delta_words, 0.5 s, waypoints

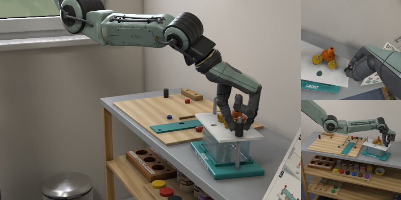R 210 342 964, 6 100 0, 100 -6 -8, 4, tips 20 40 148, 22 72 150, 8 54 76, -14 52 67. Camera 477, 0 28 96, 100 1 0

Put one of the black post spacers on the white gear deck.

R down 4 away 1 tipaway 0 close 1t500500500i500501500m500500500r500500500
